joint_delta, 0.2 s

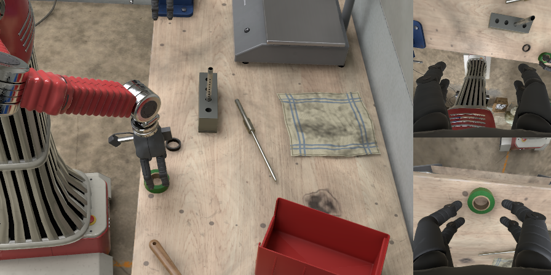R joints -29 116 6 115 -85 49 124, 429 -444 55, 16 1 -99, 0 100 1, 71, tips 19 -44 147, 18 44 147, -18 43 147, -18 -44 147. L joints 114 3 -88 77 -69 97 -14, 465 -77 294, 0 0 -100, 0 -100 0, 126, tips 18 74 147, 18 -74 147, -18 -74 147, -18 74 147. Torso joints 477. Camera 373 -1433 1246, 12 67 -73, 99 -12 5

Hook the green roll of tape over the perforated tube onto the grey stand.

R485499498500487487508501t500499500i500501500m500501500r500499500 L500500500501500500500500
